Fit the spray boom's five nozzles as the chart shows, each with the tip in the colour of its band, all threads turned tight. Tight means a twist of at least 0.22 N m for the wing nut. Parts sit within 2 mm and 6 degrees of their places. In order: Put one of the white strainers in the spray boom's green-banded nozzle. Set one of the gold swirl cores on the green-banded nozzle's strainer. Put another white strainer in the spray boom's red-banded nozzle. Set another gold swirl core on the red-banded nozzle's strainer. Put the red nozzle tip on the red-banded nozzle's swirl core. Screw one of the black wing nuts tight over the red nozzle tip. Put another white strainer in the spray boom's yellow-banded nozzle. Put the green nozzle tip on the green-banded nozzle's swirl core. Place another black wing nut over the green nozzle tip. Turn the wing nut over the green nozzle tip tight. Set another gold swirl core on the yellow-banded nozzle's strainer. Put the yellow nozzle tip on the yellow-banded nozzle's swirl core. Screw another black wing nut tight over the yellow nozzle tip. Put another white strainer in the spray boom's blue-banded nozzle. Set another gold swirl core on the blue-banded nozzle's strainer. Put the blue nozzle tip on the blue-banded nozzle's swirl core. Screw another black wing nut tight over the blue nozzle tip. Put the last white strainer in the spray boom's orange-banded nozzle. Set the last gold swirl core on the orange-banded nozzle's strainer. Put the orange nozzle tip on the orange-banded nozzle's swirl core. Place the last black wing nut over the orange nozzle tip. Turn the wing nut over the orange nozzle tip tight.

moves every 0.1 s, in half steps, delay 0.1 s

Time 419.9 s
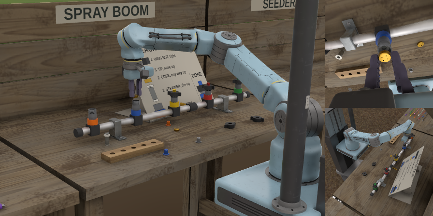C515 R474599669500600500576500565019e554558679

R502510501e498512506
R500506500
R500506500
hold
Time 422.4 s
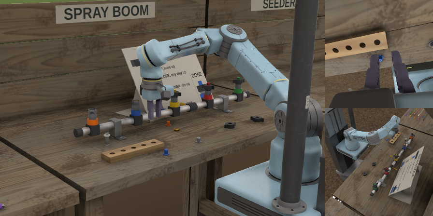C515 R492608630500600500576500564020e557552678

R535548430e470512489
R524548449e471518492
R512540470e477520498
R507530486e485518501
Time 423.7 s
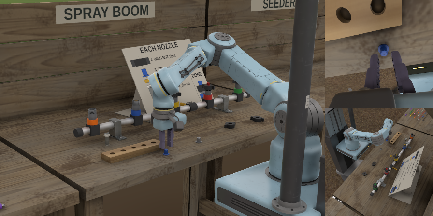C515 R500626613500600500576500564020e548559676

R502518501
R503514503
hold
hold
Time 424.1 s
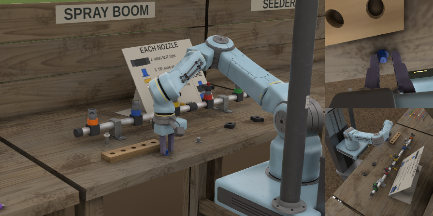C515 R501629613500600500576500564020e547561677

hold
R500500500500500500488
Re499508502
hold
hold
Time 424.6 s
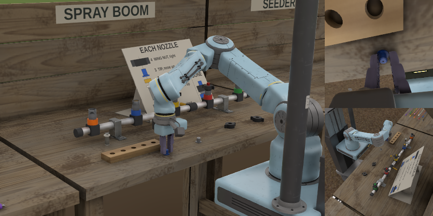C515 R501630613500600500576500564017e547562677

hold
hold
R499490502500500500492
R499472504
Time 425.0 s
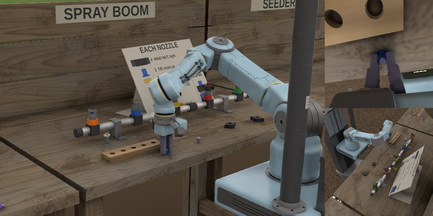C515 R501630613500600500576500564012e547562677

R493450514
R484430533e532460501
R474424555e538468507
R466430573e539478509
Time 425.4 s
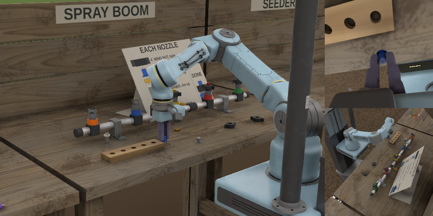C515 R499617618500600500576500565012e551556677

R459440585e533488509
R456448590e523494508
R454456596e514498507
R455462599e507504505
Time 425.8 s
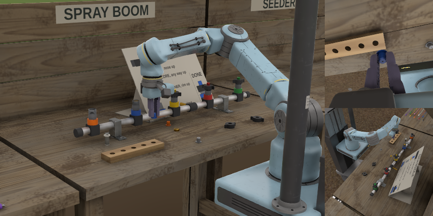C515 R490605637500600499576500565012e558552679

R455466597e499508504
R453470598e489510500
R455476592e482512498
R461486582e480516497
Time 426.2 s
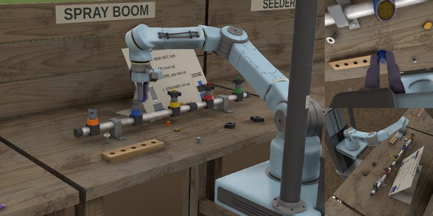C515 R482598655500600499576500565012e558554679

R471498560e481518500
R482510538e487516502
R490512518e493512502
R496506505e497506501
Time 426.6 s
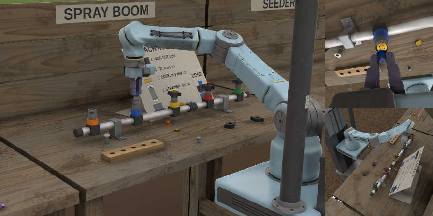C515 R476597670500600499576500565012e555557679

Re497502501
hold
hold
R501512498
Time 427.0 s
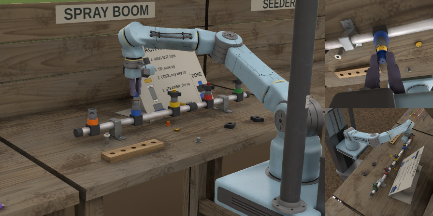C515 R475597670500600500576500565012e554558679

R501522498
R501520498
R500510500
R500506500
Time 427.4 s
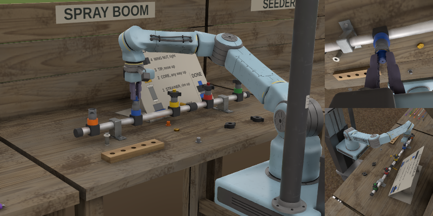C515 R475601669500600500576500565012e554560680

hold
hold
R500500500
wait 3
R500500500500500500510
R500500500500500500507
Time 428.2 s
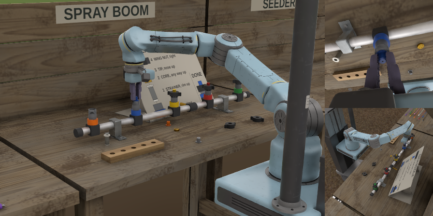C515 R475601670500600500576500565012e555560680

hold
hold
hold
R499500497
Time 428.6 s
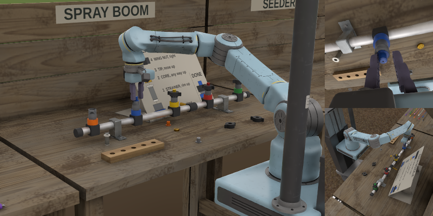C515 R475601670500600500576500565022e555560680

R497494497
R498480499
R509470503500500500524
R534472512
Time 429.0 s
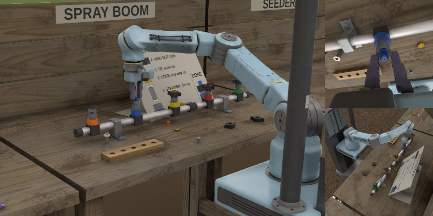C515 R475600669500600500576500565019e554559680

R559482519
R584492527e580492530
R598502530e596500534
R603510534e601504531
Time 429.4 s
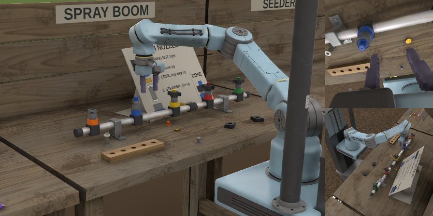C515 R487595673500600500576500565043e566555683

R603514532e603508528
R603516532e605510522
R603518532e605512516
R601518531e602518511
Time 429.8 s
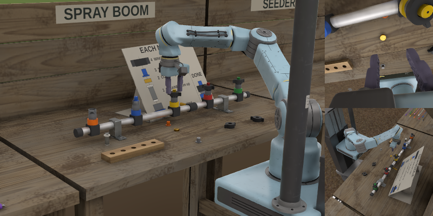C515 R509598679500600500576500564043e589556689

R603520532e604524507
R601520531498500499500e601526502
R601522531e601528497
R599524533e598532492
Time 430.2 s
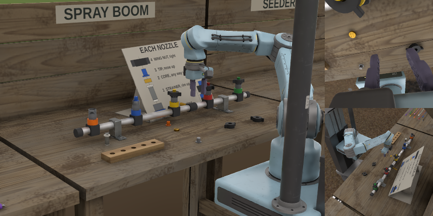C515 R531602686500600500577500564043e611561690

R601526531e598534486
R601526531e598534479
R599526531e593536476
R599528531e588540472
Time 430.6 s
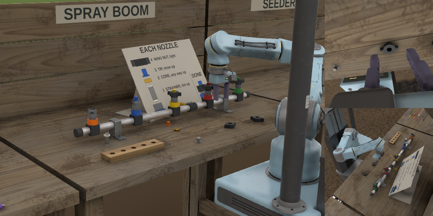C515 R553607693500600500577500564043e633568687

R599532531e585546468
R598534530e580550467
R587538529e571554468
R572540523
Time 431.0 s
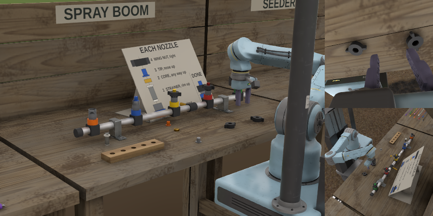C515 R575614699500600500577500564043e652579681

R553538517
R529532508
R511522504
R504510501
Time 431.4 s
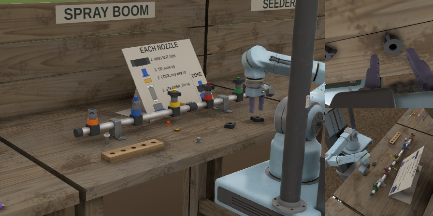C515 R587622703500600500577500564043e661588676

R500502500
hold
hold
R504510501
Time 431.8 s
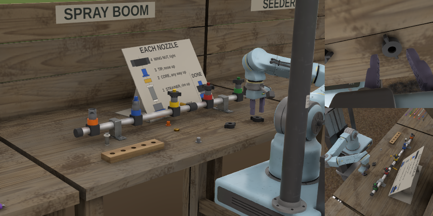C515 R587624703500600500577500564043e661589676

R506522502
R506526502e504534499
R502524501e503530503
R502520501
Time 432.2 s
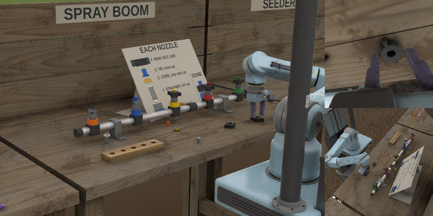C515 R588627703500600500577500564043e662593675

R504514501
R503504503
R501502503
hold
